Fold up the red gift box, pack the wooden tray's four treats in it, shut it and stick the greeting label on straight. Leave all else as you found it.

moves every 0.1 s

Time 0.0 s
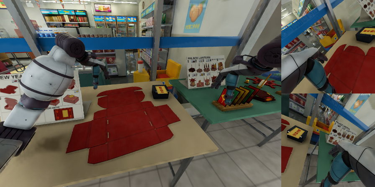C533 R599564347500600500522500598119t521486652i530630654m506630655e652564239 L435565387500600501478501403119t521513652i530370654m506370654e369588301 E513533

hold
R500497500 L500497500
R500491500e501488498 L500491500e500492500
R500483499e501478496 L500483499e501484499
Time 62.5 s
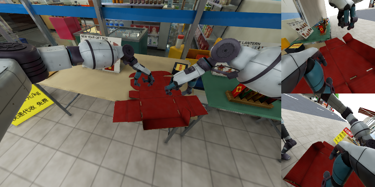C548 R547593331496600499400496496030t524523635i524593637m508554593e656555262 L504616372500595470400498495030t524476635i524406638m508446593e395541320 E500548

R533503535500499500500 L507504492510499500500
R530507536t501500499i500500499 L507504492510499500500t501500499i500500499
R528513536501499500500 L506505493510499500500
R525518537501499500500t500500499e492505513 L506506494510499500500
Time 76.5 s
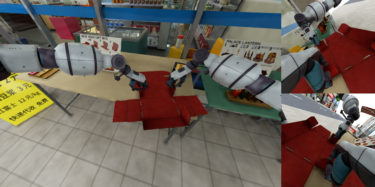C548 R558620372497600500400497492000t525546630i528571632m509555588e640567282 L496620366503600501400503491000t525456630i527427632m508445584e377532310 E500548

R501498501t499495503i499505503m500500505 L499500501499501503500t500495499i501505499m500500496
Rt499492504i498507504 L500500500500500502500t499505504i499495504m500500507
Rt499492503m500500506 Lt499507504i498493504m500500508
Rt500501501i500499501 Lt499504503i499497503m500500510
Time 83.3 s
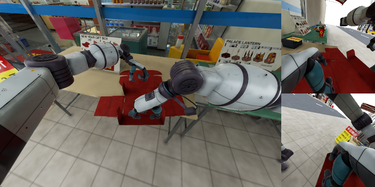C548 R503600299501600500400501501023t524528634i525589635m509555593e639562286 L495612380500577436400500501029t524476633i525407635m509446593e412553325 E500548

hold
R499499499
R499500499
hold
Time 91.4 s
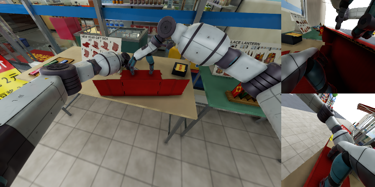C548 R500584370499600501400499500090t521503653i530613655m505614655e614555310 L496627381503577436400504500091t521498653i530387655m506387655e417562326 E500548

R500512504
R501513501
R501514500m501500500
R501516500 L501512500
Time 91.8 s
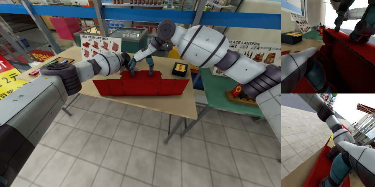C548 R499586370498600502400498500090t521502653i530613655m505613654e614557310 L496627381503577436400504500091t521498653i530387655m505387655e417562326 E500548

L501504500
R501516501 L500494503t500498500i500502500m497497500
L497481516503499504500t500495500i500505500m501505500
Rm502500502 L493468528507500503500t500491500i500508500m505510499e506474506
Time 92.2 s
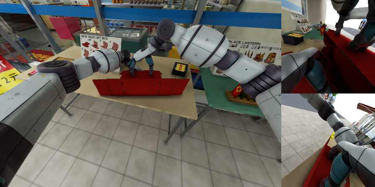C548 R499586370499600502400499501091t521502653i530613655m505613654e614556309 L495621384501579439400501500085t521494653i530390655m503388655e416559325 E500548

L486460530510500502500t500490500i500510500m504511499e500468505
Rt501501501m503500502 L481461526512500501500t500489500i500511500m502509500e488469501
L472464518513500500500t500490500i500511500m500510500e470471495
L465466511513500500500t500490500i500505500m500510500e459473490
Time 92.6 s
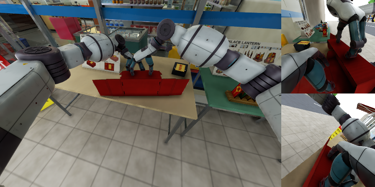C548 R499586370499600502400499501090t521503654i530613655m506614654e614556310 L485604394500589454400500500059t521481653i530404655m506401655e411546326 E500548

R501516499498499499500t501500500 L461467507514500500500t500498500i500505500m500505500e453474485
R501516498 L461467505514500500500t500498500i500504500m500505500e455475484
L461468503513500500500t500502500i500501500m500501500e457479482
L461469501513500500500t500493499i500504499m500503499e457480478
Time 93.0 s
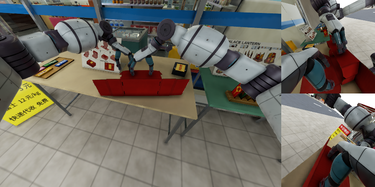C548 R499586370499600502400499501090t521502653i530613655m506613654e614556310 L468590396500597474400500500052t521479653i529407655m506406654e391535319 E500548

L460472495513500500500t500499500i500501500m500501500e453482472
Rt501501500m502500502 L458476487513500500500t500498500i500501500e450485468
L458483478512500500500t501491499i500506500m500504500e447489461
L459486472512500500500t500499500i500499500m500501500
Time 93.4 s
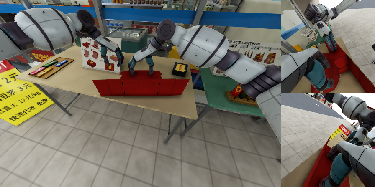C548 R499586370498600502400498501090t521502653i530613655m506613654e614557310 L450581390499600494400499500041t522472653i529412654m506409654e370529305 E500548

L460487470508500500500t500502500
L462488470504500499500
L468490468e468497464
L475494462e471498464
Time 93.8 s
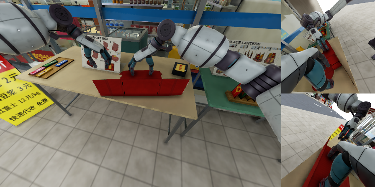C548 R499586370498600502400498501090t521502653i530613655m506613655e615556309 L435575376500600501400500499048t522476653i529408654m506408654e351527287 E500548

L486497456e474501465
L495501453e477500466
L500514457
L501527465
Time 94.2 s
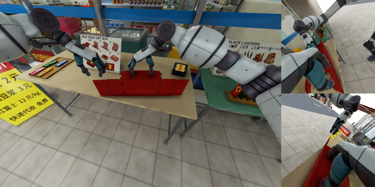C548 R499586370498600502400498501090t521502653i530613655m506613655e614557310 L432577358500600502400500499048t522476653i529407654m506408654e340529272 E500548

L500542480
Rt502502501 L500546494e498513497
L500532501
Rm502501501
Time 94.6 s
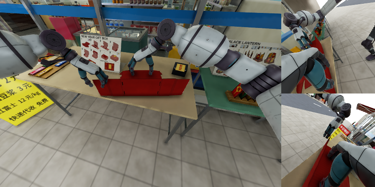C548 R499586370498600502400498501090t521502653i530613655m506613655e614556309 L432592352500600500400500500048t522476653i529407654m506408654e338533268 E500548

hold
hold
hold
hold
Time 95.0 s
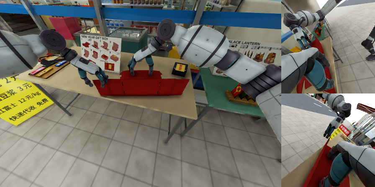C548 R499586370499600502400499501090t521503654i530613655m506613654e614556310 L432592352500600500400500500048t522476653i529407654m506408654e338533268 E500548

Rt501502500 L500503503
L501503504
L501502504
hold
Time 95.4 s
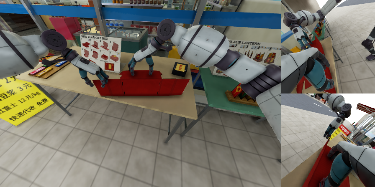C548 R499586370499600502400499501090t521503653i530613655m506614654e614556310 L433593353500600500400500500048t522476653i529407654m506408654e338534269 E500548

hold
R501517502
R501518506m502500501 L499503504
Rt501501500 L495507518
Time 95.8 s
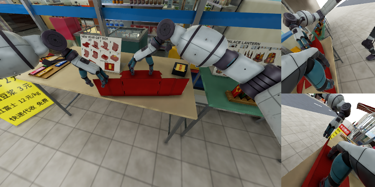C548 R499586372499600502400499501090t521503653i530613655m506614654e613557310 L432593354500600500400500500048t522476653i529407654m506408654e339534269 E500548

L492511534499501500500
L496509540e517501528
L502505537500500501500e516498525
L503501523
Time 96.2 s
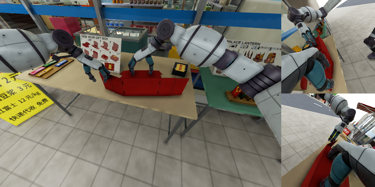C548 R499587372499600502400499501090t520503653i529613654m506614654e613556310 L431596369500600499400500501048t522476653i529407654m506408654e345535279 E500548

L501501508
Rt503501500m501499501 Lm499499500
Ri501500500
Rt504501500i502500500
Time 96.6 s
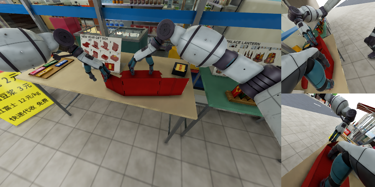C548 R499587372499600502400499501091t520503653i529613654m506614654e613557310 L431595369500600500400500500048t522476653i529407654m506408654e346535280 E500548

Rt504501501
L504501510
Rt504502501 L510501524
Rt505502501 L518502534
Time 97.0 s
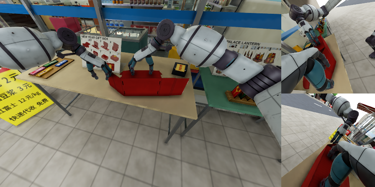C548 R499587372499600502400499500091t520502653i531614654m506613654e613557311 L434595375500600500400500500048t522476653i529407654m506408654e348535284 E500548

Ri500499501 L524503537e527499533
R501516499m500499502 L529503535498500500500e531498535
L533501532495500500500m500499501e537498538
Rt505502501m500499501 L535502530491499501500t500502500i500498500m500497501
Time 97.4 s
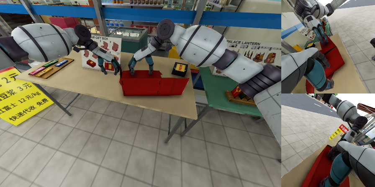C548 R499586372499600501400499500090t520502653i530613655m506613655e613557310 L445595387501600496400501501048t522476653i529407654m506408654e362535299 E500548

L536504529488499501500m500496500
Rt502503501m500499500 L534508525486500501500t500504500i500497500m500494500
Rt502508500i500497500m500498499 L531510521485500500500i500497500m500493500
Rt501514500i500494500m500496499 L528511514484499500500t500503500e549508528
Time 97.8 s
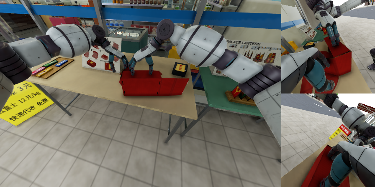C548 R499587372499600501400499500090t520503653i530613655m506612654e613557310 L460598397501596473400501500056t521480653i529407654m506401655e384538315 E500548

Rt502519500i500490500m500494499 L526512506484499501500t500504500i501492500
Rt502516500i500491500m500497500 L522512499484498501500t500503500m500500499
Rt502510501i500492501m500500501 L517514492483498501500t500504500i501490500m500498499
Rt502506501i500494501m500503501 L511512491486498501500i501491500m500498500
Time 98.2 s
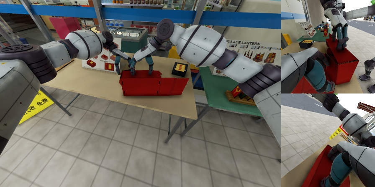C548 R499587372499600501400499500083t519506653i529613655m506608654e613556311 L469602395501587450400500497064t521484653i530400654m506399654e400543323 E500548

Rt502503501i501496501 L505508495492499500500
Rt502501500i501498500m500504500 Li500495500
Rt502500500
Ri501499500 Li500498501
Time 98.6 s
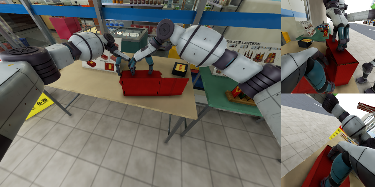C548 R499587372499600501400499500085t519505653i529612654m506610654e613557311 L469602394502585447400500496068t521485653i529395654m506398654e402545324 E500548

R501514499t502499500i501500500 L504506496496500500500i501499501
R501510499m500502500 L512513487488498500500i501500500e507510501
R501508500 L514518481484497499500i501501500e506515501
L507516480484498499500
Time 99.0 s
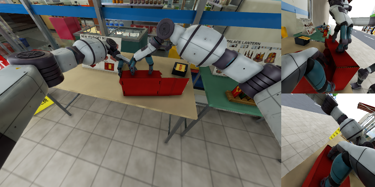C548 R499586372499600500400499500086t520506653i530613654m506611654e613556310 L474606387504575434400500493068t521485653i530396655m506398654e404549323 E500548

Rt502498500 L500512481487500499500t500498500i500502500m500503500
L498509484490501499500i500504500
L498508487493502500500t500495500i500505500m500505500
L497508489495503500500t500499500i500501500m500501500
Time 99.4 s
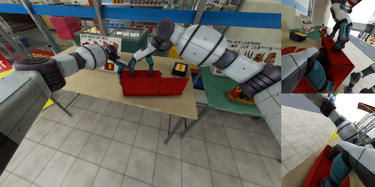C548 R499586372499600501400499500086t520505653i530612654m506611654e613556310 L473609380504565424400500495061t521482653i530398655m506402655e403554323 E500548

L497506492t500495500i500503500m500501500
hold
Lt500495500i500504500m500502500
Lt500496500i500505500m500503500
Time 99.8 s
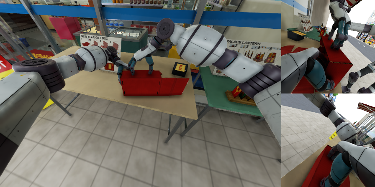C548 R499586372499600501400499500086t520505653i530612654m506611654e613556310 L472610378503564423400500496056t522478653i530399655m506403655e402555322 E500548

Lt500496500
L499502499500502500500i500505500m500502500
L497502496500504500500t500496500i500506500m500502500
L496502495499505500500m500502500
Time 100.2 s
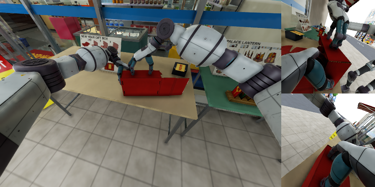C548 R499586372499600501400499500086t520505653i530612654m506611654e613556310 L471610377501564423400500499050t522475653i530402655m506406654e403555322 E500548

L496502494499505501500t500497500i500505500m500503500
R501507499 L497503494500505501500t500497499i500505499
R501504499 L498503495500505500500t500497499i500505499m500503499
R501503500 L498502495500505500500t500497500i500505500e502497501
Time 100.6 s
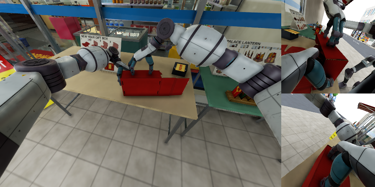C548 R499586371499600500400499500087t521505653i530612654m506612654e613556310 L470611374495564423400500506043t522471652i530406654m506410654e403556322 E500548

L498502495500505500500t500498500m500502500e502496501
L497501496500504500500t500498500m500502500
R500503499 L497501497500503500500t500497499i500504499m500503500
L497500498500502500500t500496499i500505499m500503500
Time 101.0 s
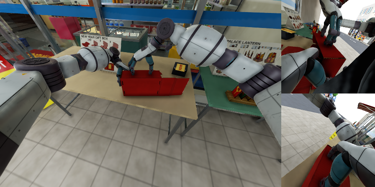C548 R499586372499600500400499500087t521505653i530612654m506612654e613556310 L469611373491564424401500511037t522468652i529409654m506412654e404555323 E500548

Lt500496500
Lt500496500i500505500m500502500
R500500500 Lt500495500i500505500m500502500
Lt500494499i500507499m500503499
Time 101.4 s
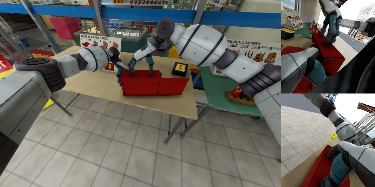C548 R499586372499600500400499500087t521504653i530612654m506612654e613556310 L468611373491564424401500512029t522463652i529412654m506415654e403555322 E500548

Ri500501500 Lt500493499i500507499m500504500
Lt500492498i500508498m500504499
Lt501491498m500504500
Ri500499500 Lt501490497i500509498
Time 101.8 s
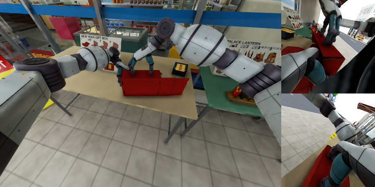C548 R499586372499600500400499500088t521504653i530613654m506612654e613556310 L468611373491564424401500512026t522462652i529414654m506419653e403555322 E500548

R500504500t500499500i500501500m500502501 L499500500500499500500t501489497i500510498m500503499
R500507499 L498499501500497500500t501488497m500503499
R499507499499500499500t500499500i500501500 L497499501500495499500t501487497i500511498m500504499
L497499501500494499500t502487496m500504499
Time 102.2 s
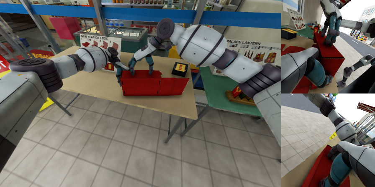C548 R499586372499600500400499500089t521503653i530613654m506612654e612556310 L468611373495564424400500507021t521460652i529416654m506420653e401555321 E500548

R500506499t500499500m500503501 L497499502500493500500t502486496i500511498m500505499
L498499502500493500500t503485496i500511498m500506499
L498499502500493500500t503485496i500511497m500506498
Rt501499500 L498499502500493500500t503484495i500511497m501507498
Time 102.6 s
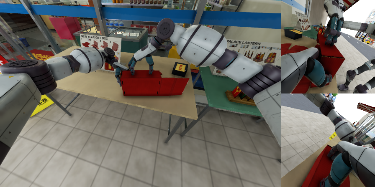C548 R499586372499600500400499500089t521503653i530613654m505612654e613557310 L467611373502564423400500498016t521457651i529421654m506422654e395555319 E500548

Rm501504500 L499500503500493500500t504483494i500511497m501508497
L499500502500494500500t504482494
Rt500499500m501505501 L500499501500496500500t504483495m500507498
L500499501t504482494i500507498
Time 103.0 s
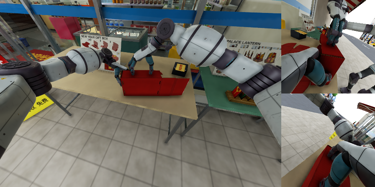C548 R500586372499600500400499500090t521502653i530614654m506613654e613557310 L467611373508564424401500490008t521454651i530426652m506425653e391555317 E500548

Lt504481493i500508498m500509497
Rm500504501 L501500501t505479492i500510497m500510496
Lt505478492m500511496
Rm500504501 L502500502500503500500i499510497
Rt500500501 L503500503500507500500t505477491
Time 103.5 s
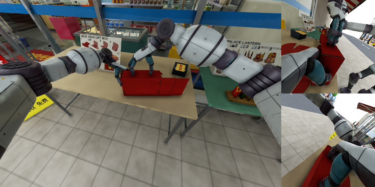C548 R500586372499600500400499500091t521502653i530614654m506613654e613557310 L467611374508564424401500490007t521453651i530427653m506425654e392555317 E500548

Rm500505501 L504500503500509500500
L504499501500510500500
L503499500500509500500
L503500500500508501500
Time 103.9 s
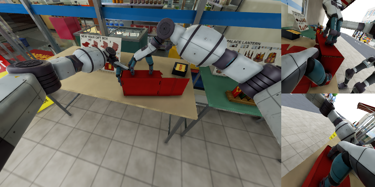C548 R499586372499600500400499500091t521502654i530614654m506614654e613556310 L467611374497564424400501504007t522454652i529427653m506427654e399556321 E500548

Rt501501499 L502500500500506501500t502488496i500505498m500504498
Lt499500500i500499500m500499500
hold
Rm500503501 L501500500t500500499i500499500m500498500
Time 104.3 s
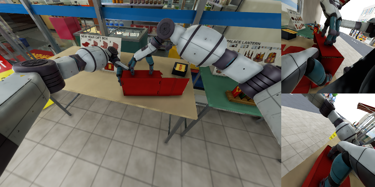C548 R500586372499600500400499500091t521502653i530614654m506614654e613557310 L467611374493564424400500509011t521457652i529426653m505426654e402556322 E500548

Lt500499499i500499500m500498500
Lt500500499i500498500m500498500
Lt500504500i500494501m500494501
Rm500502501 Lt500511501i500490501m500491501
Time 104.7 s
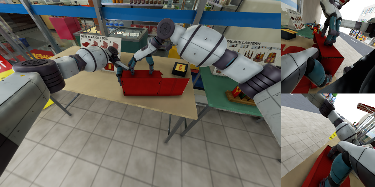C548 R500586372499600500400499500091t521502653i530614654m506614654e613557310 L468611374493564424400500509016t521459652i529423653m505423654e402556322 E500548

Lt501515501i501487501m500488501
Lt500514501i501486501m500488500
Rt501502501 Lt500512500i501487500m500488500
Lt500511500i500488500m500489500
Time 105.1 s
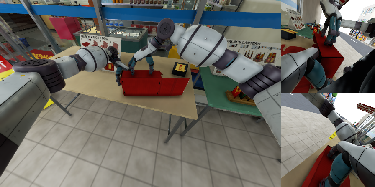C548 R500586372499600500400499500091t521502653i530614654m506614655e613557310 L468611374493564424400500509045t521474653i530408655m505410654e402556322 E500548

Lt500511500i500489500m500489500
Rm499501501 Lt500511500i500489500m500489500
Lt500511500i500489500m500489500
Lt500511500i500489500m500489500
